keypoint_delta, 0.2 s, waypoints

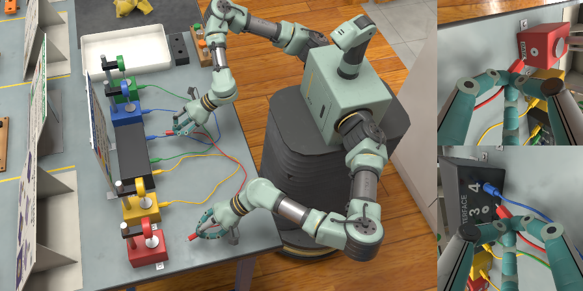R -151 1135 859, -72 68 -17, 70 69 -18, 0, tips 0 -4 145, 7 3 145, -8 3 145. L -57 1137 476, -71 68 -20, -53 -69 -49, 0, tips 0 5 144, 7 -3 145, -8 -3 145. Base. Camera 1216, 0 82 57, 100 0 0

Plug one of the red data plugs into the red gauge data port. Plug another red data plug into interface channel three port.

R474517484491479464522510465t500519487i474486479m526486479 L479517474474477530501508542t500481488i474514479m526513479 B500500500
